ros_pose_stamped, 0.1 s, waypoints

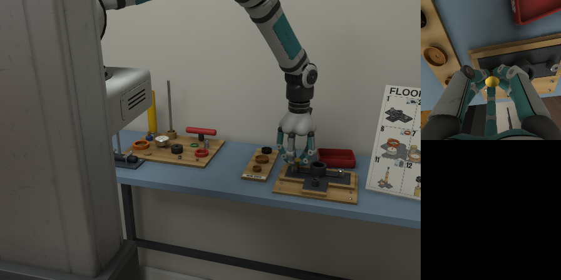R 571 -366 819, 0 0 -100, -92 -39 0, 25, tips 0 -17 146, 19 -6 148, 14 18 146, -12 18 147, -17 -5 147. Base. Camera -592 -443 1356, 89 26 -38, 27 -96 -2
pose: {position: {x: 0.5715, y: -0.3662, z: 0.8190}, orientation: {x: -0.833, y: 0.554, z: 0.003, w: 0.000}}
gripper: {position: 0.0250}
thumb: {thumb_x: 0.0000, thumb_y: -0.0173, thumb_z: 0.1458}
index: {index_x: 0.0193, index_y: -0.0064, index_z: 0.1475}
middle: {middle_x: 0.0139, middle_y: 0.0183, middle_z: 0.1463}
ring: {ring_x: -0.0115, ring_y: 0.0177, ring_z: 0.1475}
little: {little_x: -0.0170, little_y: -0.0053, little_z: 0.1470}
base: {forward: 0.0000, left: 0.0000, turn_left: 0.000}

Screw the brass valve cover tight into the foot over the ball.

pose: {position: {x: 0.5725, y: -0.3701, z: 0.8170}, orientation: {x: -0.592, y: 0.806, z: 0.001, w: -0.001}}
gripper: {position: 0.0106}
thumb: {thumb_x: 0.0000, thumb_y: -0.0084, thumb_z: 0.1420}
index: {index_x: 0.0033, index_y: 0.0005, index_z: 0.1385}
middle: {middle_x: 0.0049, middle_y: 0.0083, middle_z: 0.1403}
ring: {ring_x: -0.0024, ring_y: 0.0027, ring_z: 0.1385}
little: {little_x: -0.0018, little_y: -0.0014, little_z: 0.1388}
base: {forward: -0.0003, left: 0.0009, turn_left: 0.000}
